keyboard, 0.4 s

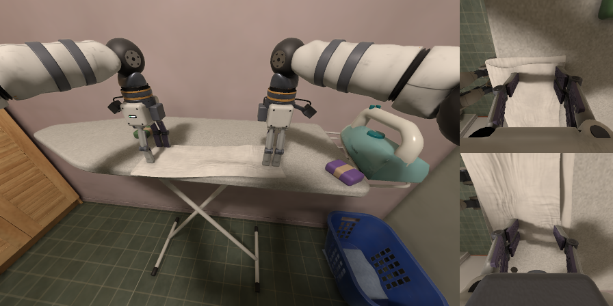R 116 252 362, -1 100 0, 12 0 99, 65. L -215 252 375, 0 100 0, 11 0 99, 65. Camera 1151, 0 57 82, 100 0 0

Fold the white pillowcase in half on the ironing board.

R> d5 r1 w1 e5 x1 L> a7 r9 w1 x1
